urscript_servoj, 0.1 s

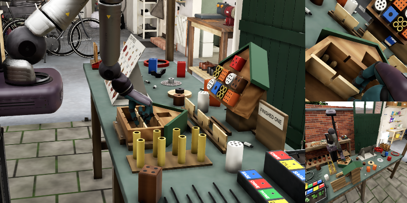R joints -6 47 16 130 30 -38 -21, 432 118 47, 0 -2 -100, 100 6 0, 9, tips 16 35 124, 23 59 125, 7 58 125, -9 41 57, -20 38 54. Torso joints 784. Base. Camera 158 -1192 561, 23 92 -31, 97 -23 2
servoj([-0.1028, 0.8220, 0.2725, 2.2692, 0.5246, -0.6562, -0.3750])
rq_move(232)
set_thumb([0.016, 0.035, 0.124])
set_index([0.023, 0.059, 0.125])
set_middle([0.007, 0.058, 0.125])
set_ring([-0.009, 0.041, 0.057])
set_little([-0.020, 0.038, 0.054])
set_torso([0.784])
set_base([0.000, 0.000, 0.0000])

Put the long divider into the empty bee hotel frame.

servoj([-0.1204, 0.6877, 0.2603, 2.3023, 0.5942, -0.5609, -0.4172])
rq_move(204)
set_thumb([0.016, 0.029, 0.124])
set_index([0.023, 0.064, 0.125])
set_middle([0.007, 0.064, 0.125])
set_ring([-0.010, 0.041, 0.061])
set_little([-0.020, 0.038, 0.057])
set_base([0.000, 0.000, 0.0001])
